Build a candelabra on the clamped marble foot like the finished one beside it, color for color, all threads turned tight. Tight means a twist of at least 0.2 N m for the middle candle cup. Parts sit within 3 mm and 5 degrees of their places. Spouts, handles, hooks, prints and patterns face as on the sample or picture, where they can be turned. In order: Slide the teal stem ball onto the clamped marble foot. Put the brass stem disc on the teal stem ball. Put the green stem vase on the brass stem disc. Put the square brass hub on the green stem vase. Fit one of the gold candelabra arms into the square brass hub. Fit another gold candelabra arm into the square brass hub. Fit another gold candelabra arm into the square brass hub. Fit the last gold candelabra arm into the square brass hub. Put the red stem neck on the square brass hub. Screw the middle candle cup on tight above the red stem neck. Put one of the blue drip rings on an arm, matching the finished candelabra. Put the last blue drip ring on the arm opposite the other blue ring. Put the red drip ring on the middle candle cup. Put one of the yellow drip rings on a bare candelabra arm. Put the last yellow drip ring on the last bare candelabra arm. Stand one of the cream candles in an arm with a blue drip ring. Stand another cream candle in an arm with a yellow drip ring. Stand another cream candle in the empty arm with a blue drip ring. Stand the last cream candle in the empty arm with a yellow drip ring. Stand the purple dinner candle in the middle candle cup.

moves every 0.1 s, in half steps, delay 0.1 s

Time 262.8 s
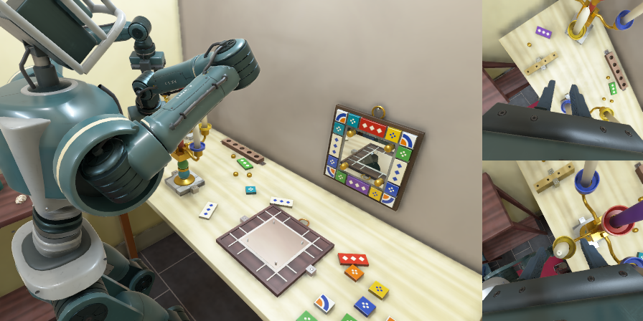C532 R431621475481591537590501544067e500546414 L424601535501597526600501495030e349560523

hold
hold
R500514503
R501528504
R500532503501500501500
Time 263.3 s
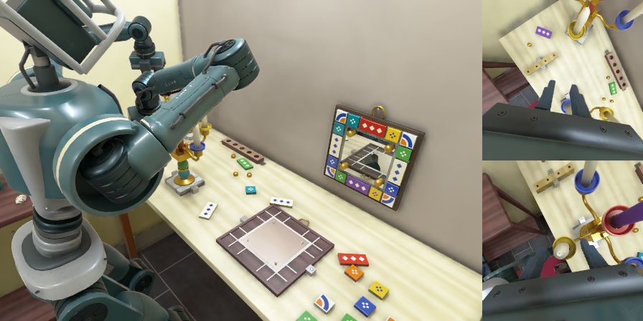C532 R431623475481591537590501544067e500548415 L424601535501597526600501495030e349560523

R500526500
R499516499
hold
R500500500
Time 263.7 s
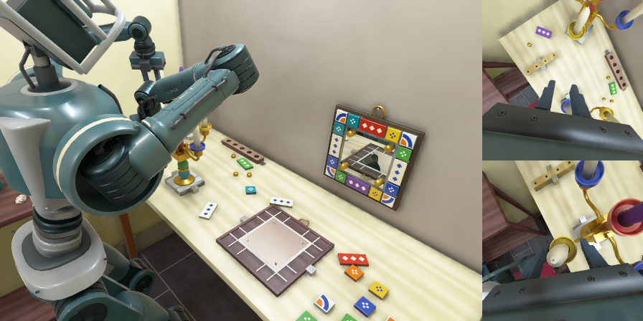C532 R431628475481591538590501544067e500550416 L424601535501597526600501495030e349560523

R500498500500498500481
hold
hold
hold
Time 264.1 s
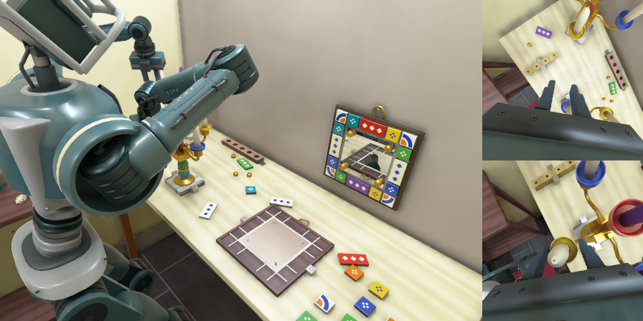C532 R431628475480591538589501545052e500550416 L424601535501597526600501495030e349560523

hold
hold
R503500503
hold
R503500503
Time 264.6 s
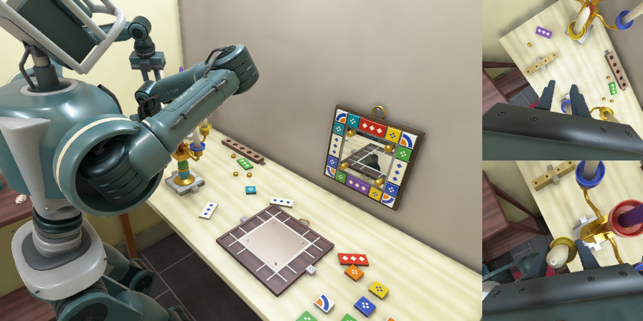C532 R431628476480591538589501545051e500550416 L424601535501597526600501495030e349560523

R501500501500502500510
hold
hold
hold
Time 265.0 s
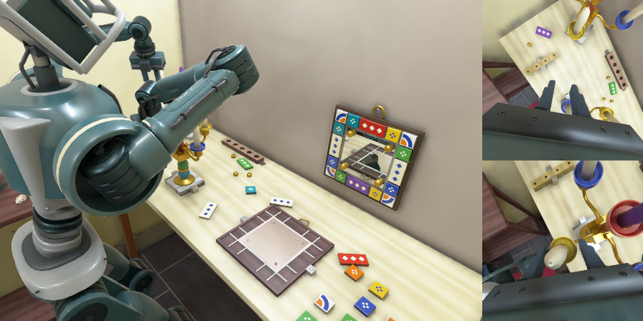C532 R431628476481591538590501544061e500550416 L424601535501597526600501495030e349560523

hold
R499488501
R499470501
R500444500496500498500
R501422499493500495500
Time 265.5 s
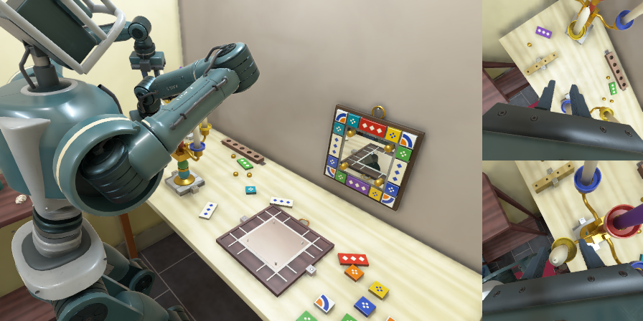C532 R431621476481591537590501544061e500547414 L424601535501597526600501495030e349560523

R502402496488500492500
R502390496482500492500
R500394494482498492500
R500408494485498492500
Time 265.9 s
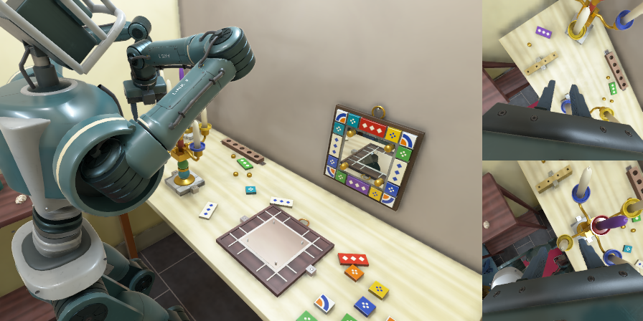C532 R431598475486595526590501544061e496539412 L424601535501597526600501495030e349560523

R500432497
R500460500
R501482501
hold
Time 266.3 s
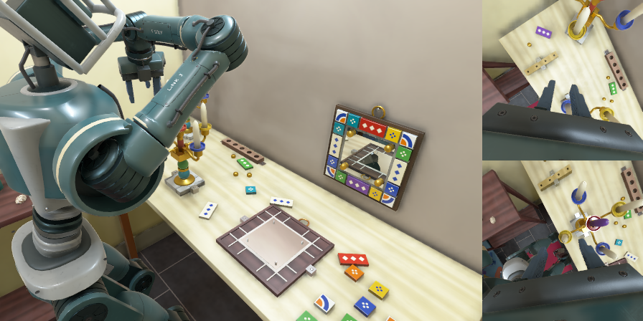C532 R431588475488597523589501545061e494535411 L424601535501597526600501495030e349560523

hold
hold
hold
hold
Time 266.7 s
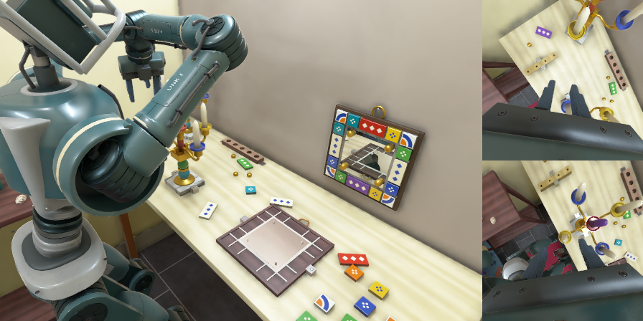C532 R431588475488597523589501545061e494536411 L424601535501597526600501495030e349560523

hold
hold
hold
hold
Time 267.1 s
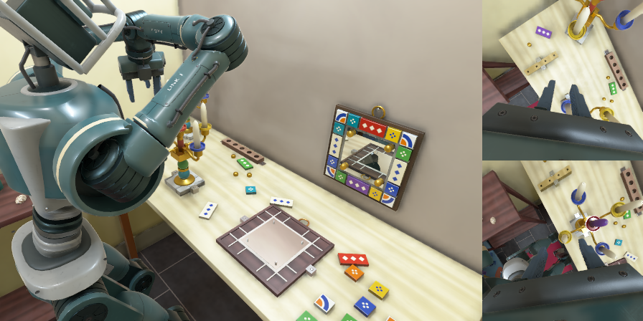C532 R431588475487597523589501545061e494536411 L424601535501597526600501495030e349560523

done
